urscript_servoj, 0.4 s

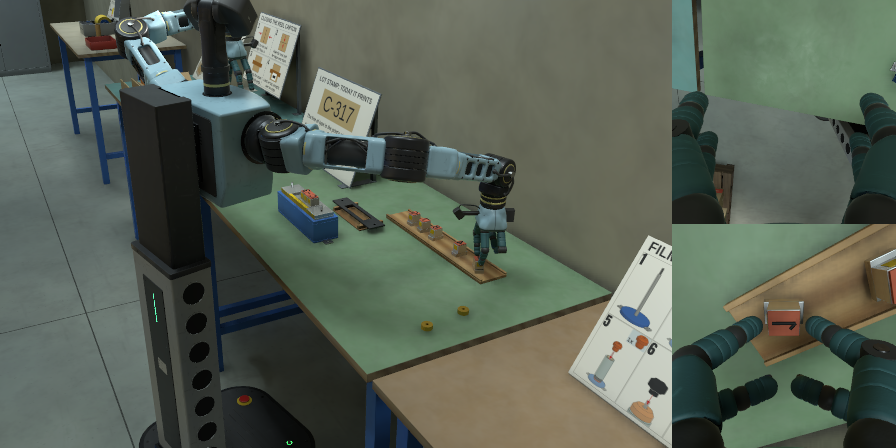R joints 103 69 -123 76 100 -72 -48, 484 -491 49, 0 0 -100, 62 79 0, 32, tips 19 -24 131, 19 24 131, -19 13 106, -19 -13 105. L joints 15 118 0 104 -60 98 -78, 364 438 314, 0 0 -100, 0 -100 0, 112, tips 19 66 131, 19 -66 131, -19 -66 131, -19 66 131. Torso joints 709. Base. Camera -737 -1400 826, 57 70 -42, 77 -63 0
servoj([1.8047, 1.2069, -2.1385, 1.3292, 1.7422, -1.2536, -0.8324]) # right
rq_move(182) # right
set_thumb([0.019, -0.024, 0.131]) # right
set_index([0.019, 0.024, 0.131]) # right
set_middle([-0.019, 0.013, 0.106]) # right
set_ring([-0.019, -0.013, 0.105]) # right
servoj([0.2617, 2.0538, 0.0003, 1.8141, -1.0425, 1.7144, -1.3534]) # left
rq_move(0) # left
set_thumb([0.019, 0.066, 0.131]) # left
set_index([0.019, -0.066, 0.131]) # left
set_middle([-0.019, -0.066, 0.131]) # left
set_ring([-0.019, 0.066, 0.131]) # left
set_torso([0.709])
set_base([0.000, 0.000, 0.0000])

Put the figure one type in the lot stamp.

servoj([1.7773, 1.2016, -2.1387, 1.3228, 1.7432, -1.2246, -0.8338]) # right
rq_move(183) # right
set_middle([-0.019, 0.013, 0.105]) # right
set_base([0.000, 0.000, 0.0001])
